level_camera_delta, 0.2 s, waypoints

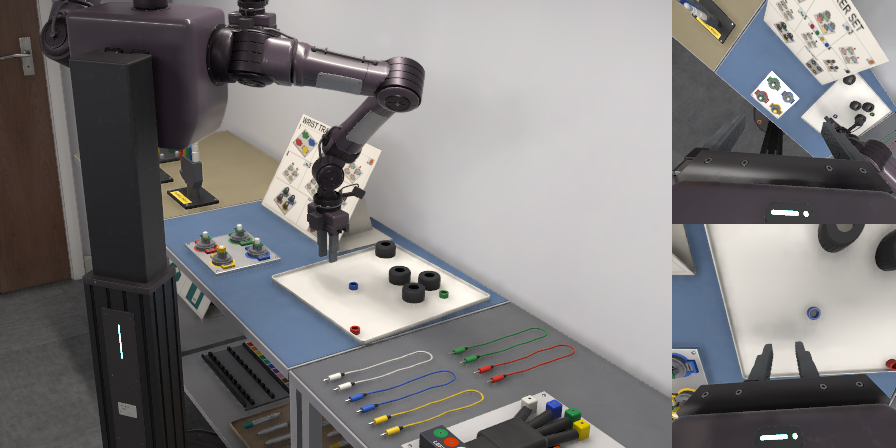R -20 887 1941, 0 100 0, 59 0 -81, 32. L -206 469 2189, 0 100 0, 94 0 -34, 110. Base. Camera 971, 0 38 92, 100 0 0

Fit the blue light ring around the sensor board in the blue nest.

R543504482500489500500 L500500500 B500500500
